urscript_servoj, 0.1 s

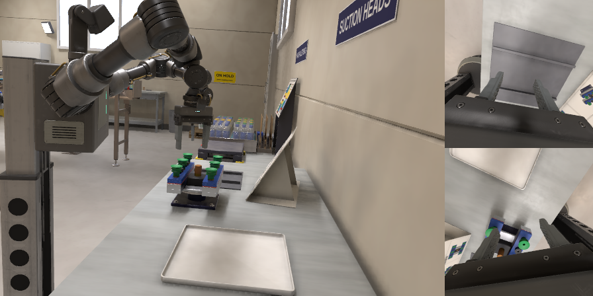R joints 129 35 -114 125 -72 26 65, 434 -236 246, 0 0 -100, -92 -38 0, 80. L joints 119 45 -125 98 -74 18 35, 528 391 166, 0 0 -100, 97 -25 0, 61. Torso joints 700. Base. Camera 328 -1397 450, 17 97 -18, 98 -16 7
servoj([2.2553, 0.6087, -1.9825, 2.1829, -1.2528, 0.4498, 1.1370]) # right
rq_move(70) # right
servoj([2.0754, 0.7885, -2.1822, 1.7088, -1.2897, 0.3153, 0.6077]) # left
rq_move(114) # left
set_torso([0.700])
set_base([0.000, 0.000, 0.0000])

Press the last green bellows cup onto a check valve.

halt
